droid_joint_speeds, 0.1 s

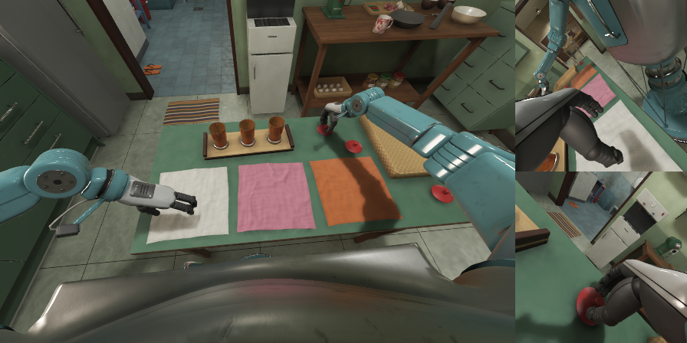R joints 62 41 -63 59 59 -42 12, 645 -351 814, 0 0 -100, 99 10 0, 32, tips 15 23 125, 21 70 125, 4 70 125. L joints 43 74 -56 135 90 -56 -40, 298 200 903, 1 0 -100, 0 100 0, 75, tips 15 -1 124, 21 -91 125, 4 -91 125. Torso joints 306. Base. Camera 136 -7 1346, 51 -5 -86, -10 -100 0

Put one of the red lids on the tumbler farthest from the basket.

[0.00, 0.00, 0.00, 0.00, 0.00, 0.00, 0.00, 0.68, 0.000, 0.000, 0.000, 0.000, 0.000, 0.000, 0.000, 0.000, 0.000, 0.00, 0.00, 0.00, 0.00, 0.01, 0.00, -0.01, 0.22, 0.000, 0.000, 0.000, 0.000, 0.000, 0.000, 0.000, 0.000, 0.000, 0.000, 0.000, 0.000, 0.00]
